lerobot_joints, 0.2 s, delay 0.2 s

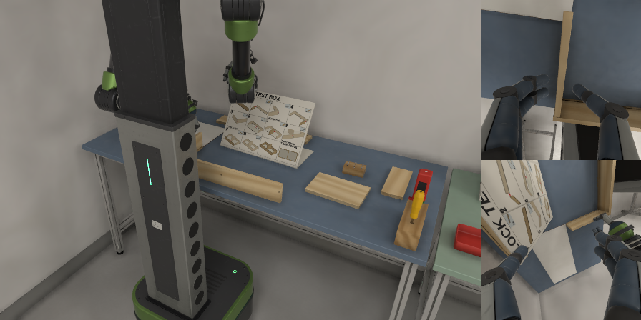R joints -30 20 106 -9 -104 -140, 485 48 332, -29 19 -94, -93 16 32, 104, tips 0 -61 145, 12 60 147, -12 60 146. L joints 1 -32 122 36 -90 91, 261 172 135, 0 6 -100, 3 -100 -6, 36, tips 0 27 145, 12 -26 147, -12 -26 146. Torso joints 757. Base. Camera -992 -833 905, 75 43 -50, 50 -87 -1
{"right_j1.pos": -30.1, "right_j2.pos": 19.7, "right_j3.pos": 105.5, "right_j4.pos": -8.8, "right_j5.pos": -104.2, "right_j6.pos": -140.2, "right_grip.pos": 83, "right_thumb_x.pos": 0.0, "right_thumb_y.pos": -61.2, "right_thumb_z.pos": 145.4, "right_index_x.pos": 11.5, "right_index_y.pos": 60.1, "right_index_z.pos": 146.8, "right_middle_x.pos": -11.5, "right_middle_y.pos": 60.1, "right_middle_z.pos": 146.5, "left_j1.pos": 0.9, "left_j2.pos": -31.8, "left_j3.pos": 121.9, "left_j4.pos": 36.2, "left_j5.pos": -89.6, "left_j6.pos": 90.9, "left_grip.pos": 28, "left_thumb_x.pos": 0.0, "left_thumb_y.pos": 26.9, "left_thumb_z.pos": 145.0, "left_index_x.pos": 11.5, "left_index_y.pos": -26.0, "left_index_z.pos": 146.6, "left_middle_x.pos": -11.5, "left_middle_y.pos": -25.8, "left_middle_z.pos": 146.5, "t1.pos": 757.4, "forward.pos": 0.0, "left.pos": 0.0, "turn_left.pos": 0.0}

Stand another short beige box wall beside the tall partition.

{"right_j1.pos": -29.8, "right_j2.pos": 19.4, "right_j3.pos": 106.0, "right_j4.pos": -8.6, "right_j5.pos": -104.3, "right_j6.pos": -140.4, "right_grip.pos": 83, "right_thumb_x.pos": 0.0, "right_thumb_y.pos": -61.3, "right_thumb_z.pos": 145.3, "right_index_x.pos": 11.5, "right_index_y.pos": 60.5, "right_index_z.pos": 146.8, "right_middle_x.pos": -11.5, "right_middle_y.pos": 60.5, "right_middle_z.pos": 146.4, "left_j1.pos": 0.1, "left_j2.pos": -32.0, "left_j3.pos": 122.1, "left_j4.pos": 36.0, "left_j5.pos": -89.1, "left_j6.pos": 91.5, "left_grip.pos": 28, "left_thumb_x.pos": 0.0, "left_thumb_y.pos": 26.6, "left_thumb_z.pos": 145.0, "left_index_x.pos": 11.5, "left_index_y.pos": -26.2, "left_index_z.pos": 146.5, "left_middle_x.pos": -11.5, "left_middle_y.pos": -25.3, "left_middle_z.pos": 146.4, "t1.pos": 757.4, "forward.pos": -17.3, "left.pos": -74.9, "turn_left.pos": -0.1}
